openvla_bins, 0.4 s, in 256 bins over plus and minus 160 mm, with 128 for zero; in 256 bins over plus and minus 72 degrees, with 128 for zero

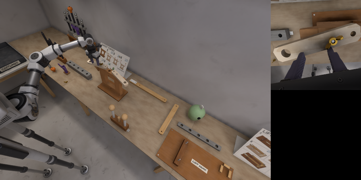R -355 -241 1087, -4 61 79, 89 38 -25, 51. Base. Camera 1050, 5 -61 -79

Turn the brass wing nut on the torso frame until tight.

146 110 143 128 128 128 117 128 128 128
